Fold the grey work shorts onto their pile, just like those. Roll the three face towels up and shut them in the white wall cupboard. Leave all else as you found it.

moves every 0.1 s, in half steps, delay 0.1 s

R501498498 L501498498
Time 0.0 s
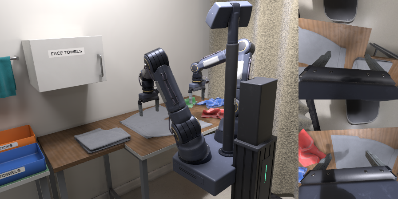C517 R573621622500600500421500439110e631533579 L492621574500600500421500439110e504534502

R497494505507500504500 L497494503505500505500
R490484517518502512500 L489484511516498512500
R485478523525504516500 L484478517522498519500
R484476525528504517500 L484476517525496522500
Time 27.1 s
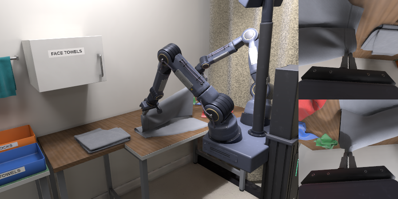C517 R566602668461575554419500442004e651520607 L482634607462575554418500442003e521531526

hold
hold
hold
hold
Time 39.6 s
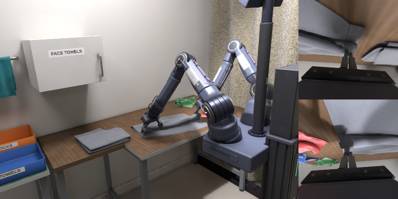C517 R577651647461574555418500442004e635539625 L482656606461575554418499442003e546547567

R519546472 L507524488e510528520
R518546474 L507522488e507528519
R512528482 L504514493e503518512
R506510492 Le499506504
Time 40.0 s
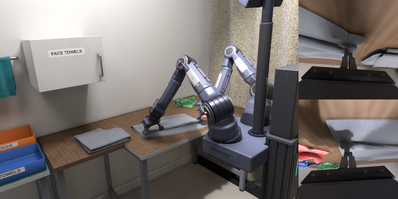C517 R580660642461574555418500442004e632548631 L483661604461575554418499442003e548551571

hold
L501498498
hold
hold
R503500497 L506500492502500499500
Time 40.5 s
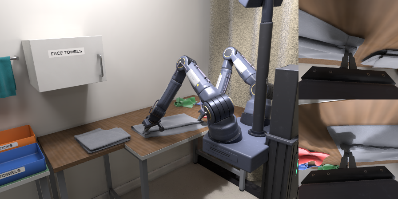C517 R581661642461574555418500442004e632548631 L483661604461575554418499442003e548551571

R505502496 L510502483
R507504496 L513502480
R507502496500502500500 L513502480
L509500487
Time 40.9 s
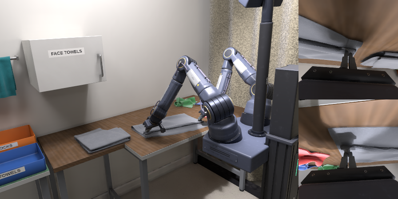C517 R582662641461574555418500443004e632548631 L486662601461574555418500442003e549551571

hold
hold
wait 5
R501500498500498500526 L499498498502500501528
hold
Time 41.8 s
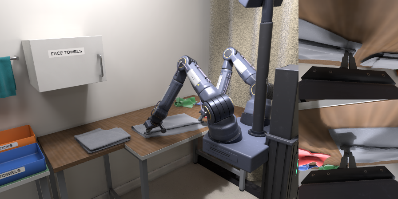C517 R582662641462574555418500443004e632549631 L486662600461574555418500442003e549551571

L501500498500500500500
hold
hold
R503496495 L501496496
